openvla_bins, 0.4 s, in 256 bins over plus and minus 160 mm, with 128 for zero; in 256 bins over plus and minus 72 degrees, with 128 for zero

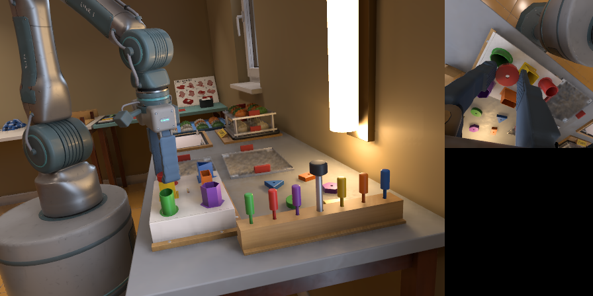R -127 47 673, 6 93 35, -47 -29 83, 42. Base. Camera 336, -11 -96 -26

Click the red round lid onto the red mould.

111 107 196 128 122 126 90 128 128 128
